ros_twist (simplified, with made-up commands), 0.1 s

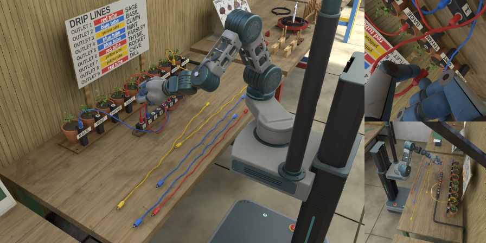R 573 165 206, 88 1 -48, -5 100 -7, 4, tips 0 -24 159, -17 0 123, 0 -1 147, 23 0 94. Base. Camera -217 1057 916, 45 -68 -58, -84 -54 -1

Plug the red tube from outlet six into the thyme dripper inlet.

twist: {linear: {x: 0.216, y: 0.001, z: -0.026}, angular: {x: -0.05, y: -0.02, z: 0.02}}
gripper: {position: 0.000}
thumb: {thumb_x: 0.000, thumb_y: 0.000, thumb_z: 0.000}
index: {index_x: 0.000, index_y: 0.000, index_z: 0.000}
middle: {middle_x: 0.000, middle_y: 0.000, middle_z: 0.000}
ring: {ring_x: 0.000, ring_y: 0.000, ring_z: 0.000}
cmd_vel: {linear: {x: 0.000, y: 0.000}, angular: {z: 0.00}}
